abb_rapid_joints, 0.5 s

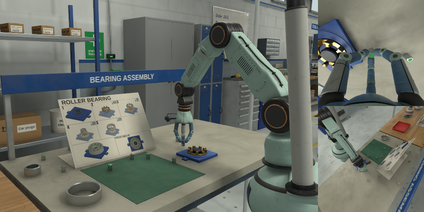R joints 27 32 101 5 41 39, 441 -230 923, 0 0 -100, 34 -94 0, 13, tips 0 -14 146, 13 8 146, -12 7 146. Torso joints 294. Base. Camera -72 1038 1327, 45 -88 -17, -89 -46 1
MoveAbsJ [27.0,32.2,101.4,5.0,40.6,39.5], vmax, fine, tool0;
g_MoveTo 12.9;
Set_thumb [0.0,-14.1,146.2];
Set_index [13.2,7.8,146.3];
Set_middle [-12.0,7.1,146.4];
Set_torso [294.4];
Set_base [0.0,0.0,0.0];

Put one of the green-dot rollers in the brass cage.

MoveAbsJ [28.3,20.1,115.2,5.3,39.0,37.9], vmax, fine, tool0;
g_MoveTo 0.5;
Set_thumb [0.0,-5.0,142.1];
Set_index [2.1,1.0,140.3];
Set_middle [-0.2,0.1,139.6];
Set_base [-0.2,0.0,0.0];
